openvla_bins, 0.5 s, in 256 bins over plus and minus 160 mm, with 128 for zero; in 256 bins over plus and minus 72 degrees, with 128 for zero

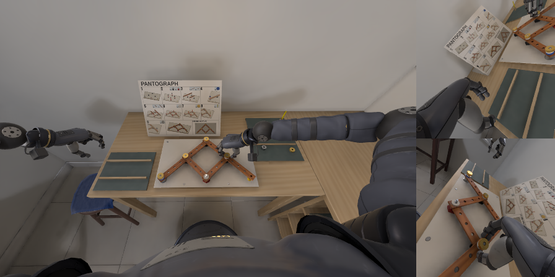R 92 78 656, 1 60 80, -95 -25 19, 30, tips 15 24 124, 24 70 126, 7 69 125, -10 40 66, -21 39 60. L -475 48 577, 0 60 80, -56 66 -50, 41, tips 15 -19 124, 24 -75 125, 6 -75 125, -10 -40 65, -21 -39 59. Base. Head -9 53. Camera 640, 0 -61 -80

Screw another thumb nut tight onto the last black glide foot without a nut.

128 127 129 127 93 82 81 128 128 128 128 128 128 128 128 128 128 128 128 128 128 128 128 128 128 128 128 128 110 128 128 128 128 128 128 128 128 128 128 128 128 128 128 128 128 128 128 128 128
